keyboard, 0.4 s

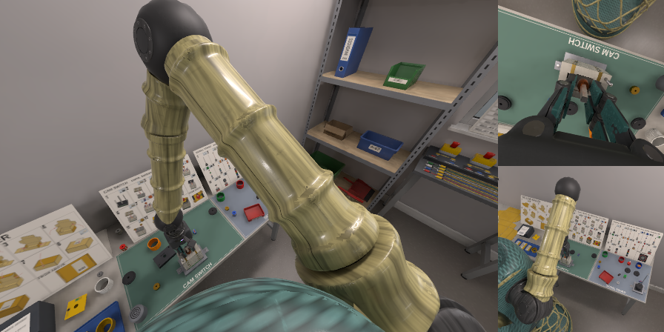R -264 723 295, 0 100 -1, -75 -1 -66, 27. Base. Camera 838, 0 66 75, 100 0 0

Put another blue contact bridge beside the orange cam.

> r23 s1
